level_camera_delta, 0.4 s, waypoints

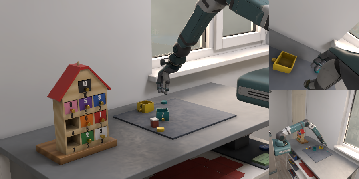R 118 543 1973, -10 99 -11, -38 6 92, 38, tips 15 21 125, 22 73 126, 4 74 125. Base. Camera 638, -1 26 97, 100 3 0

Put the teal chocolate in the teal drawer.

R521526567511542539499t500500500 B500500500
